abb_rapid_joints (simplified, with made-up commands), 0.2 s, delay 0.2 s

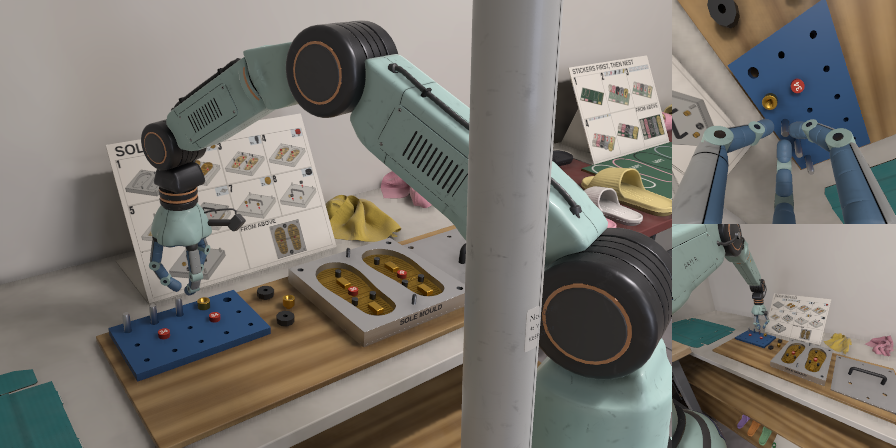R joints -17 50 67 -3 56 -101, 591 190 87, 0 0 -100, -50 87 0, 18, tips 0 -22 145, 13 8 145, -13 8 145. Torso joints 280. Base. Camera -297 527 657, 73 -53 -44, -58 -82 3
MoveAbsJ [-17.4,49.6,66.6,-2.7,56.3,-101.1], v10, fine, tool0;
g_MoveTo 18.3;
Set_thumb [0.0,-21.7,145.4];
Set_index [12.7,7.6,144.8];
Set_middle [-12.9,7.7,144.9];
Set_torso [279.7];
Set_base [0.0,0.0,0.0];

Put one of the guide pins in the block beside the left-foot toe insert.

MoveAbsJ [-18.3,51.6,63.8,-2.6,56.9,-100.2], v60, fine, tool0;
g_MoveTo 19.8;
Set_thumb [0.0,-19.2,146.8];
Set_index [16.8,9.4,146.2];
Set_middle [-16.9,9.5,146.4];
Set_base [-0.1,-0.2,0.0];
